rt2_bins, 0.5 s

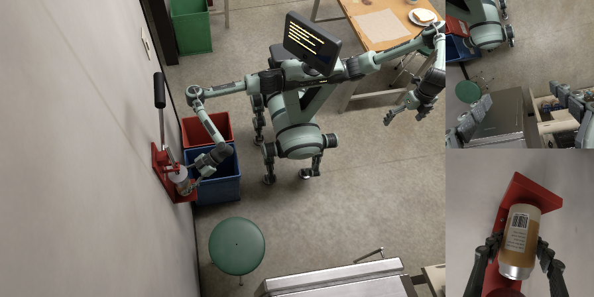R 501 -672 922, 29 -83 -48, 94 34 0, 63. L 467 215 1115, 0 0 -100, 0 100 0, 116. Camera 1014 -516 2095, -49 3 -87, 15 99 -5

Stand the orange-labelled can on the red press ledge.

0 128 128 127 128 128 128 47 128 128 128 128 128 128 0
